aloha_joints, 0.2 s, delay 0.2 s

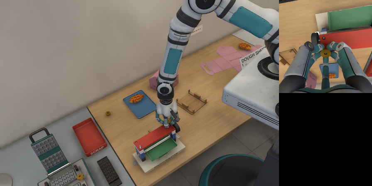R joints -39 48 116 0 15 24, 397 277 905, 0 0 -100, 96 26 0, 23, tips 0 -20 147, 18 -6 146, 12 16 147, -10 16 147, -18 -6 147. Torso joints 866. Base. Camera -137 824 1846, 58 -44 -69, -69 -71 -13
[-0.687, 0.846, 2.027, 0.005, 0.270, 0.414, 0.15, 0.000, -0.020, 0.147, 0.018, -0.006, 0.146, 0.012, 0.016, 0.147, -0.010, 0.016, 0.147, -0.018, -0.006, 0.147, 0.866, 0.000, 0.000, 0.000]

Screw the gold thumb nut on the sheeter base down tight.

[-0.683, 0.844, 2.029, 0.020, 0.273, 1.237, 0.05, 0.000, -0.006, 0.140, 0.000, 0.000, 0.135, 0.001, 0.001, 0.136, -0.001, -0.001, 0.136, 0.000, 0.001, 0.136, 0.866, 0.000, 0.000, 0.000]
